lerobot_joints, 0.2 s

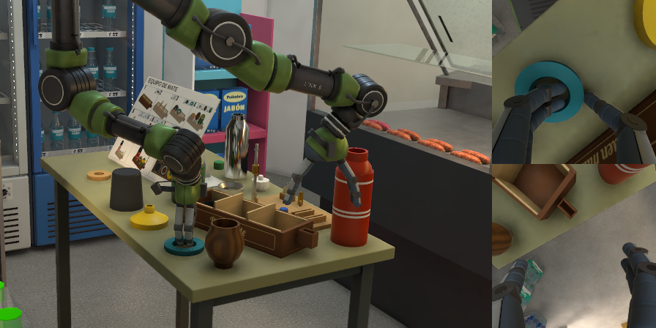R joints -15 51 25 10 -115 16, 629 -58 161, 0 0 -100, 100 0 0, 126, tips 0 -75 146, 12 74 147, -12 74 147. L joints -38 -7 88 -37 -97 -66, 354 88 17, 0 0 -100, 26 97 0, 24, tips 0 21 145, 12 -20 147, -12 -20 147. Torso joints 768. Base. Camera 250 -1534 666, 14 95 -28, 99 -13 5
{"right_j1.pos": -14.8, "right_j2.pos": 51.0, "right_j3.pos": 25.4, "right_j4.pos": 10.4, "right_j5.pos": -115.1, "right_j6.pos": 15.9, "right_grip.pos": 100, "right_thumb_x.pos": 0.0, "right_thumb_y.pos": -74.8, "right_thumb_z.pos": 145.6, "right_index_x.pos": 11.5, "right_index_y.pos": 73.6, "right_index_z.pos": 146.7, "right_middle_x.pos": -11.5, "right_middle_y.pos": 73.6, "right_middle_z.pos": 146.7, "left_j1.pos": -38.4, "left_j2.pos": -7.1, "left_j3.pos": 87.8, "left_j4.pos": -36.5, "left_j5.pos": -97.2, "left_j6.pos": -65.9, "left_grip.pos": 19, "left_thumb_x.pos": 0.0, "left_thumb_y.pos": 21.3, "left_thumb_z.pos": 145.1, "left_index_x.pos": 11.5, "left_index_y.pos": -19.6, "left_index_z.pos": 146.5, "left_middle_x.pos": -11.5, "left_middle_y.pos": -19.7, "left_middle_z.pos": 146.6, "t1.pos": 768.0, "forward.pos": 0.0, "left.pos": 0.0, "turn_left.pos": 0.0}

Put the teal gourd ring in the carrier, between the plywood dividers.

{"right_j1.pos": -14.8, "right_j2.pos": 51.2, "right_j3.pos": 25.0, "right_j4.pos": 10.4, "right_j5.pos": -114.9, "right_j6.pos": 15.9, "right_grip.pos": 100, "right_thumb_x.pos": 0.0, "right_thumb_y.pos": -74.8, "right_thumb_z.pos": 145.6, "right_index_x.pos": 11.5, "right_index_y.pos": 73.6, "right_index_z.pos": 146.8, "right_middle_x.pos": -11.5, "right_middle_y.pos": 73.6, "right_middle_z.pos": 146.8, "left_j1.pos": -38.3, "left_j2.pos": -7.0, "left_j3.pos": 87.5, "left_j4.pos": -36.6, "left_j5.pos": -97.1, "left_j6.pos": -65.9, "left_grip.pos": 15, "left_thumb_x.pos": 0.0, "left_thumb_y.pos": 22.3, "left_thumb_z.pos": 145.1, "left_index_x.pos": 11.5, "left_index_y.pos": -15.4, "left_index_z.pos": 146.4, "left_middle_x.pos": -11.5, "left_middle_y.pos": -14.7, "left_middle_z.pos": 146.6, "t1.pos": 767.9, "forward.pos": 0.1, "left.pos": -0.1, "turn_left.pos": 0.0}
